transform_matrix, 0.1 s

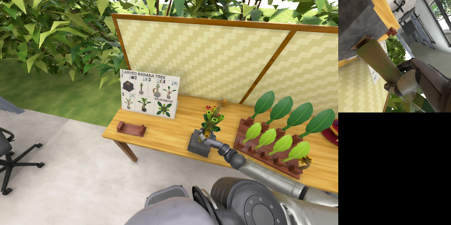R 359 -306 192, 97 -23 0, 23 97 -3, 27, tips 12 19 104, 17 58 105, 3 59 105, -11 60 102. Base. Camera 121 -24 744, 59 -18 -79, -29 -96 0
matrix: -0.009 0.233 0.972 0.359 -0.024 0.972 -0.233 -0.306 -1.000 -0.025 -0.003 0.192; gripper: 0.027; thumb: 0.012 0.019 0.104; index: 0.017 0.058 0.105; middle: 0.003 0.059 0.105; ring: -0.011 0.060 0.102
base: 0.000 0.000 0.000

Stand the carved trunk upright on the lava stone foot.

matrix: -0.012 0.233 0.972 0.359 -0.023 0.972 -0.233 -0.306 -1.000 -0.025 -0.006 0.175; gripper: 0.012; thumb: 0.015 0.052 0.091; index: 0.017 0.037 0.098; middle: 0.003 0.047 0.101; ring: -0.010 0.054 0.100
